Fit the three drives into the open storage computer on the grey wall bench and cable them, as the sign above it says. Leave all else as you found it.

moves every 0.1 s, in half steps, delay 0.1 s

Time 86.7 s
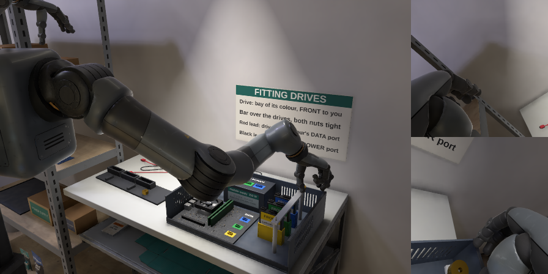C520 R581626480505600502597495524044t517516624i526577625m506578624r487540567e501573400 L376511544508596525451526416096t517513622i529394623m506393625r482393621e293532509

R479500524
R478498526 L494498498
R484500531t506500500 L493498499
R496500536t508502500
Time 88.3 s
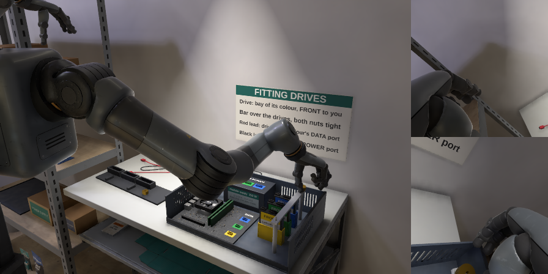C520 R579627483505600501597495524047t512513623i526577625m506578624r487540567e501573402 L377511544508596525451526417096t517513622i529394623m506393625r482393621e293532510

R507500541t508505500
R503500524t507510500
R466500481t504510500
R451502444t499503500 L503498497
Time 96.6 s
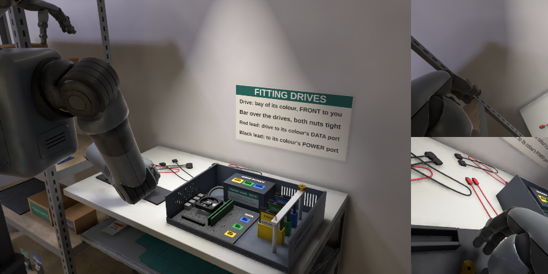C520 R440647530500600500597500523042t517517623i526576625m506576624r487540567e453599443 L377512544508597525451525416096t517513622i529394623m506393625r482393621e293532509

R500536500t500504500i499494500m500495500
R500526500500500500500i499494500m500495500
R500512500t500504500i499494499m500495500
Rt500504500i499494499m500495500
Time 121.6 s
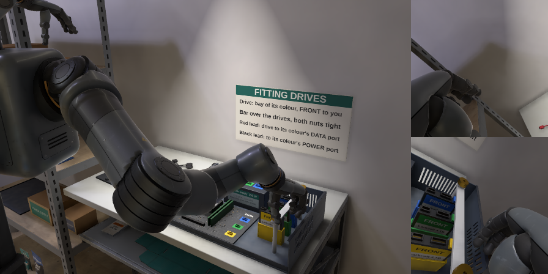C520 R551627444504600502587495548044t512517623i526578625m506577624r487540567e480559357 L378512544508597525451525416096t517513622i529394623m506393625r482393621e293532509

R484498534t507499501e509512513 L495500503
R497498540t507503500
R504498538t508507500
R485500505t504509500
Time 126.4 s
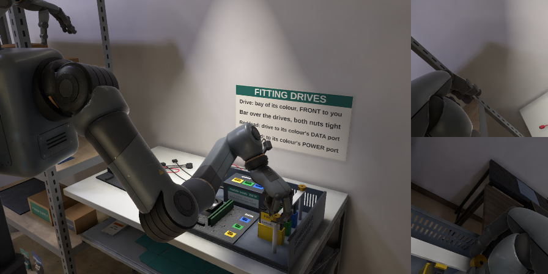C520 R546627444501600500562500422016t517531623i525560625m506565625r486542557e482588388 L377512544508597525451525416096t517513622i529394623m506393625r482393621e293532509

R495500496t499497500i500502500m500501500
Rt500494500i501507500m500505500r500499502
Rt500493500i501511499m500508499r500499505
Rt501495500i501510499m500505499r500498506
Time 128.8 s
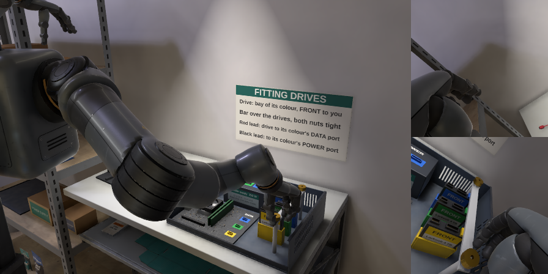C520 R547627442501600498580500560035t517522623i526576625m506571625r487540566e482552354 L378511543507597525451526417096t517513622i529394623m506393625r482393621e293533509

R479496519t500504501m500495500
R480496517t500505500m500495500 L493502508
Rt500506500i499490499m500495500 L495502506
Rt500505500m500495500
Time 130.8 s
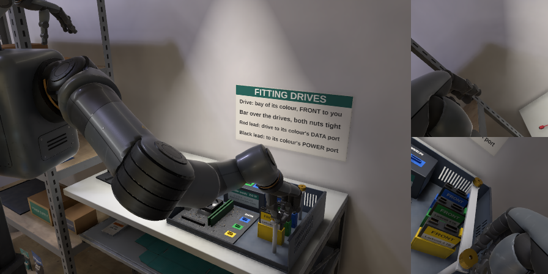C520 R547627441502600499579499561001t515538622i525566627m506546622r487540564e482552354 L378511543507597525451525417096t517513622i529394623m506393625r482393621e293533509

R476496519505500504500r500500497
R476498522505524504500t505520491i498476492m500494496r500500497
R478498523502550504500i498477492r500500497
R480498523502562504500m500491495e489566528
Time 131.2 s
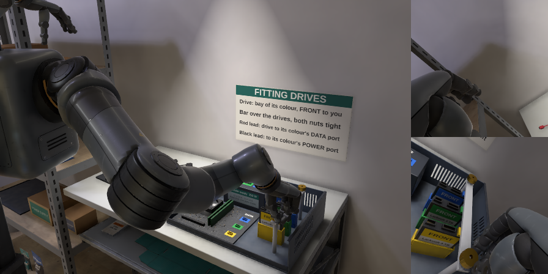C520 R547627441502600499587499549000t514540621i525561626m506548623r487540560e480555354 L378511543507597525451526417096t517513622i529394623m506393625r482393621e293533509

R483496522503562503500r500501498e497558534
R485496521504540501500r500501498
Rt508519492m500488494
Rr500501499
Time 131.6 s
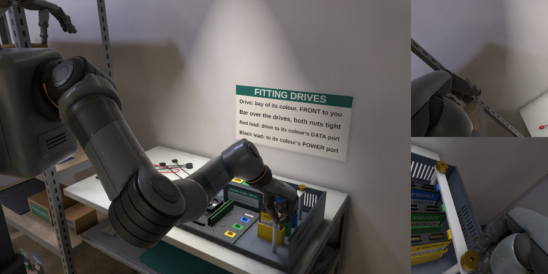C520 R546627441501600499599499515000t512541621i525559626m506549623r487541557e478567359 L378511543508596525451526417096t517513622i529394623m506393625r482393621e293532509

hold
Rr500501499
R486492522t507510496i499490495m500497497r500500502
R486490522t505492501i500504498m500514500r500499505
R488490524t504480502i501515499m500520500r500496507
R489488525502498501500t504476503i501515499m500523501r500498507
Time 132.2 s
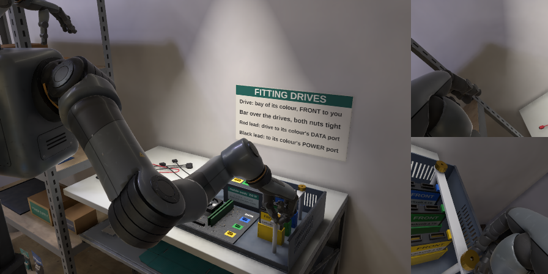C520 R546627441500600499599500515000t511541621i525561625m506552623r487542559e478567359 L378511543508596525451526417096t517513622i529394623m506393625r482393621e293532509

R499476526500492500500t508479502i501514499r500500506
R514470523500486500500t503491501i500505500m500508501
R526480525500478500500t501499500i500501500 L507498498
R532494530500470500500i500498500 L510498495
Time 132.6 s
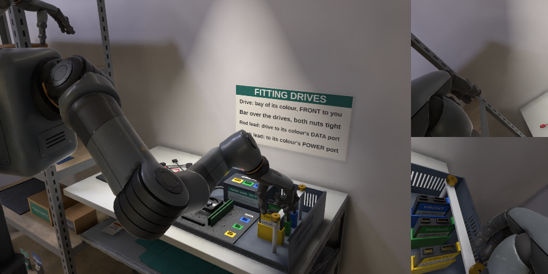C520 R546623448500600500598500521043t518515624i526577624m506574624r487540566e481566361 L375512545508597525452525416096t517513622i529394623m506393625r482393621e292532509

R534498540500466500500t499503500i500498500
R533498547500464500500
R529498549500464500500t500501500e543474527
R530498547500466500500e543472529 L496500502
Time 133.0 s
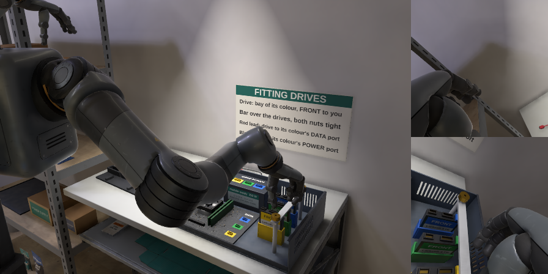C520 R553622455500600499590500544040t517518624i526575624m506575625r487541567e488562365 L377512544508597525451525416096t517513622i529394623m506393625r482393621e293532509

R532500546503466500500e539476534
R532500546503464500500e538472536
R530500547500464500500 L498500499
R531498550500466500500 L497500500
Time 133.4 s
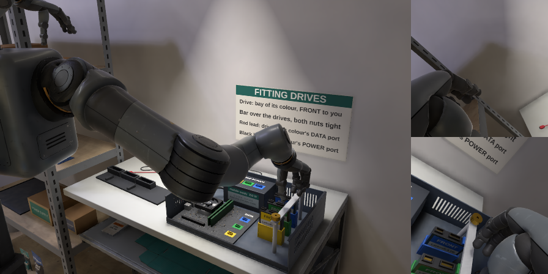C520 R560622465500600500575500566040t517519624i526575625m506575625r487541567e497556372 L377512544508597525451525416096t517513622i529394623m506393625r482393621e293532509

R532498549501466498500
R532498546501466498500
R532498543500466500500
R528498540500468500500
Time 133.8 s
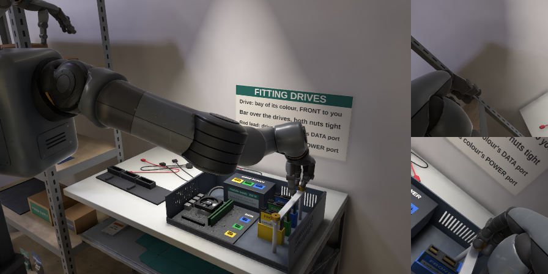C520 R567622475500600500556500583040t517519624i526575625m506575625r487541567e506550383 L377512544508597525451525416096t517513622i529394623m506393625r482393621e293532509

R524498534500472500500
R516498527500478500500
R508500512
hold
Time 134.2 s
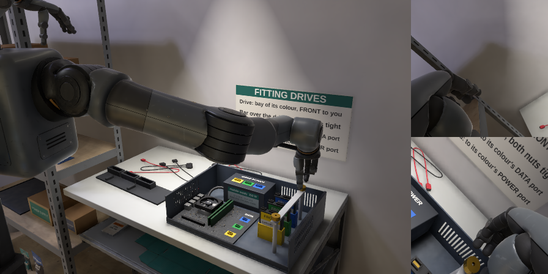C520 R572622483500600500537501593040t517519624i526575625m506575625r487541567e509552394 L377512544508597525451525416096t517513622i529394623m506393625r482393621e293532509

R500500497
hold
hold
hold
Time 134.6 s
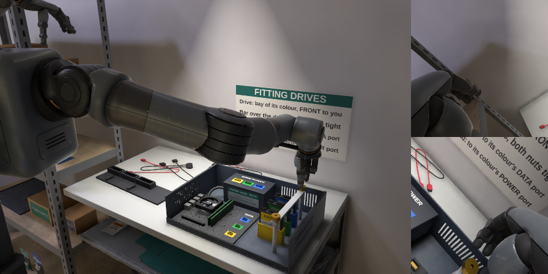C520 R573622483500600500536500593040t517519624i526575625m506575625r487541567e509552395 L377512544508597525451525416096t517513622i529394623m506393625r482393621e293532509

hold
R502500501
hold
hold
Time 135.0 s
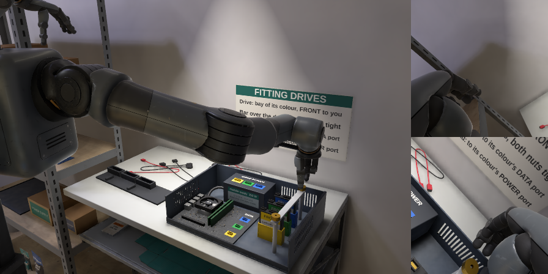C520 R573622483500600500537500593040t517519624i526575625m506575625r487541567e509552395 L377512544508597525451525416096t517513622i529394623m506393625r482393621e293532509

hold
R499512502t500505500i500495500m500495500
R497522500
R498524499t500505500m500495500
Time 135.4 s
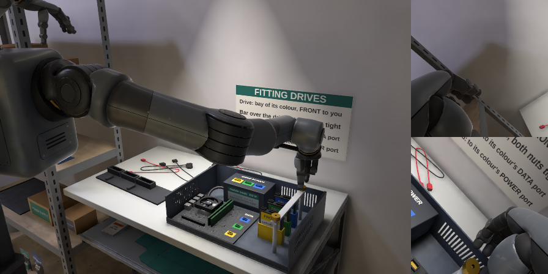C520 R573624483500600499536501593035t517520624i526573625m506573625r487541567e509553395 L377512544508597525451525416096t517513622i529394623m506393625r482393621e293532509

R500518500t500504500i500495500m500494500
R500512500t500504500m500495500
R500504500t500504500i500496500m500494500
Rt500505500i500495500m500494500
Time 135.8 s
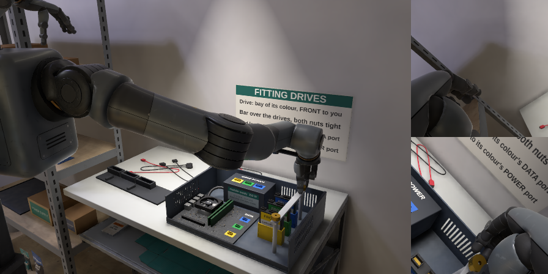C520 R573627483500600500537500593024t517525624i525567625m506566625r487541567e509555396 L377512544508597525451525416096t517513622i529394623m506393625r482393621e293532509

R500500500500504500500t500505500m500494500
R500502500500530500500t500505500i500495500m500499500e489522488
R500502500500558500500t500500499i500495500m500500499e476550482
R499502502500574500500t501505499i500499500m500496499
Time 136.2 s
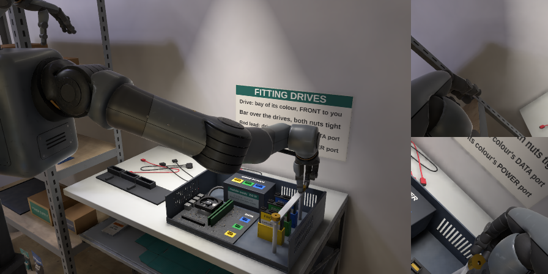C520 R573627483500600499550501587018t516528624i525563625m506563625r487541567e508557395 L377512544508597525451525416096t517513622i529394623m506393625r482393621e293532509

R502502504501576498500t503515496i500495498m500490496r500500498
R502500501501552498500t503524492i499491496m500485494r500500497
Rt503526491i499489496m500484493
Rt504524492i499492497r500500497
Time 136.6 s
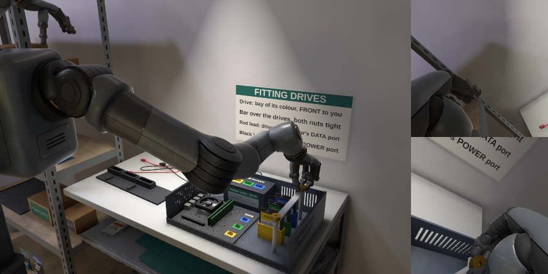C520 R573627484500600500582500558014t516530623i525559624m506562625r487541565e504566395 L376512544508597525451525416096t517513622i529394623m506393625r482393621e293532509

R501500498r500500497 L501500498
R501500498500504500500t504525491i499492497m500484493
R501500498500530500500r500500497
R503502500499560502500
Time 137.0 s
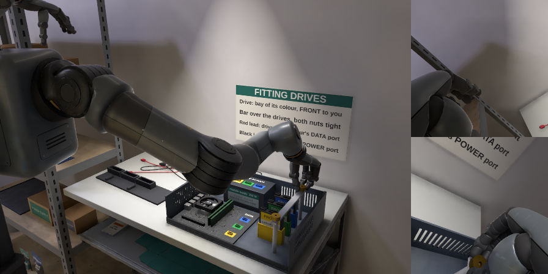C520 R573627484500600500584500555013t516530623i525559623m506562625r487541562e503567395 L377512544508597525451525416096t517513622i529394623m506393625r482393621e293532509

R503502500497576500500
R503500500498576499500t505523492i499493498m500485494r500501497
R501500498500552500500t506525490i499492497m500484492
hold
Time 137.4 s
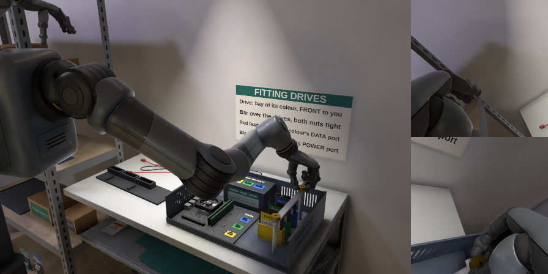C520 R573627484500600500600500506013t514531623i525559624m506563626r487541559e501574404 L376512545508597525451525416096t517513622i529394623m506393625r482393621e293532509

R501500498500504500500t507525491r500501498
hold
R500500500500504500500
R500500500500528500500
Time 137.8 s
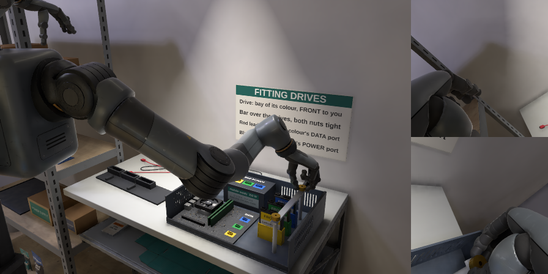C520 R573627484500600500600500502013t515530623i525559623m506562625r486542556e501575406 L377512544508597525451525416096t517513622i529394623m506393625r482393621e293532509

R501500498500560500500
R501500498500576500500
R500500500500576500500
R500500500497550500500
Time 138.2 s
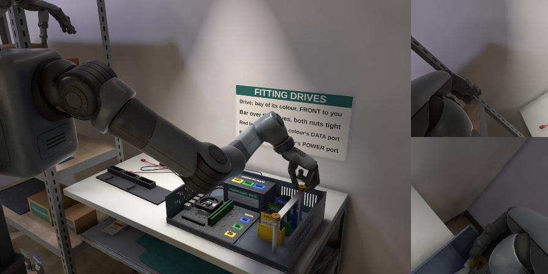C520 R574627484500600501592500460013t514531623i525559623m506562625r486542556e499578416 L377512545508597525451525416096t517513622i529394623m506393625r482393621e293532509

R498500499497520500500t509525491
R498500499500504500500
L497498497
R498500499500504500500
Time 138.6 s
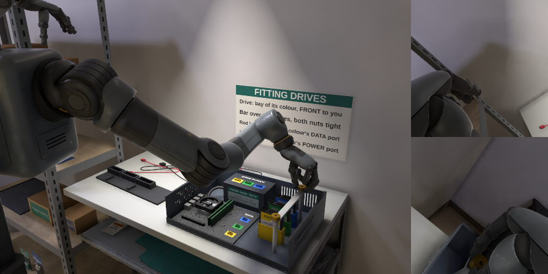C520 R574627484500600500584500446013t514531623i525558623m506563625r486542556e499578424 L377512544508597525451525416096t517513622i529394623m506393625r482393621e293532509

R498500499500530500500
R498500499502560501500
R498498499502576501500
R498498499500576500500t509525491
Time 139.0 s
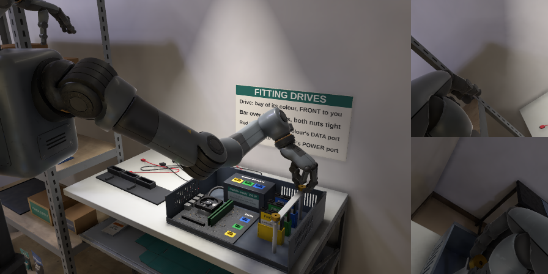C520 R574627484500600501566500425013t515531623i525559623m506562625r486542556e498577432 L377512544508597525451525416096t517513622i529394623m506393625r482393621e293533509

R497498500497550500500 L498500499
R494498498499520502500
Rt501520492m500481492
hold
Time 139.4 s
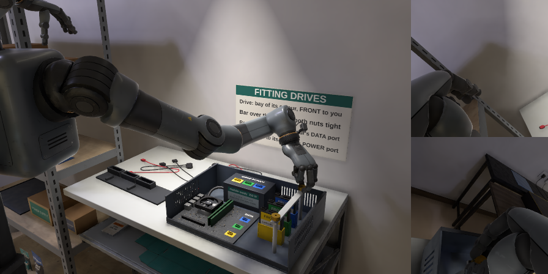C520 R575627484500600500541500409009t521534623i524557623m506563625r486542556e497571446 L377512545508597525451525416096t517513622i529394623m506393625r482393621e293533509

Rt500517494i500495498m500485493
Rt500507498i500498499m500494498
Rt501500500i500501500m500501500
Rt500499500i500501500m500501500
Rt500498500i500502500m500502500
Rt500498500i500502500m500502500 L497500497
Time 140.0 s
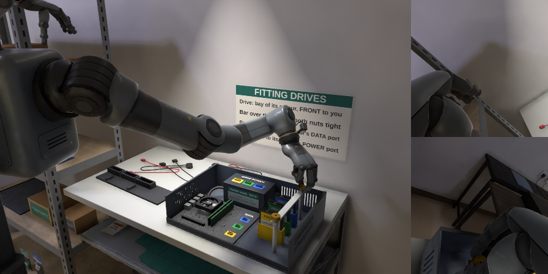C520 R575627484500600500541500409013t521532623i525559623m506565626r486542556e497571446 L377512545508597525451525416096t517513622i529394623m506393625r482393621e293533509

Rt500495500i501505500m500504499r500500501
Rt498490500i501512501m500508499r500499505
Rt496489500i501513500m500506499
R500500500500500500500t496493500i501510501r500499505
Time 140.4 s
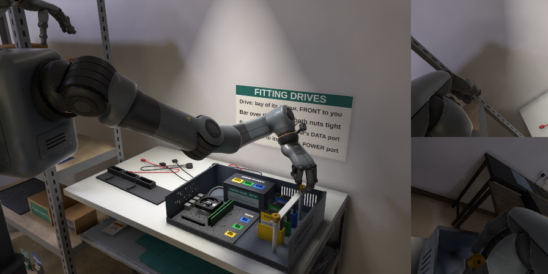C520 R574627483500600500541500409027t520525623i525568624m506571625r487542559e497571446 L377512544508597525451525416096t517513622i529394623m506393625r482393621e293533509

R502502501t497498500i500503500r500499505
Ri500499500r500499505
Ri500498500r500499504
hold
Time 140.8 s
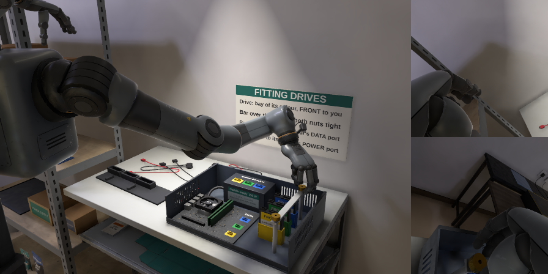C520 R574627483500600500540500409035t517521623i526573624m506573624r487540565e497571446 L377512544508597525451525416096t517513622i529394623m506393625r482393621e293533509

hold
hold
R501500498500496500500
R503500500500466500500
R500500500500430500500e511538401
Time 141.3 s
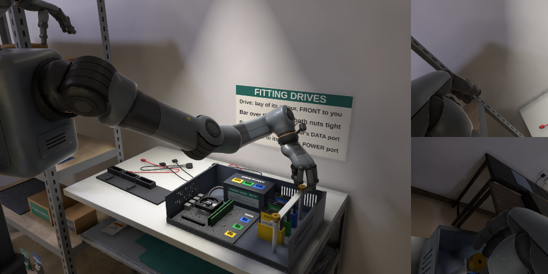C520 R574627484500600500542500409035t517521623i526573624m506573624r487540566e497571446 L377512544508597525451525416096t517513622i529394623m506393625r482393621e293533509

R498500499500410500500 L500498497
R497500497502406501500
R498500499503406500500
R499500502501410498500
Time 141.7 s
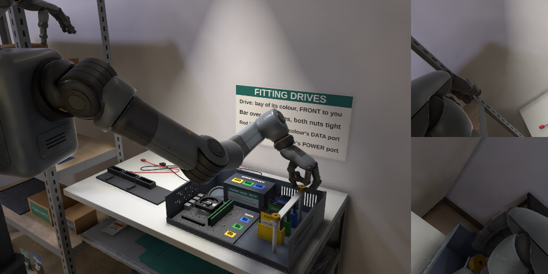C520 R574627484500600499585500448035t517521623i526573624m506573624r487540566e499578424 L377512544508597525451525416096t517513622i529394623m506393625r482393621e293532509

R497500503500440500500e510488437 L499500502
hold
L499500502
hold
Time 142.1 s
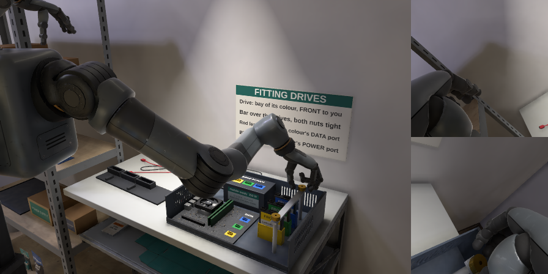C520 R573627484500600500599500489035t517521623i526573624m506573624r487540566e500577410 L377512544508597525451525416096t517513622i529394623m506393625r482393621e293532509

hold
hold
R501498498
R502500494
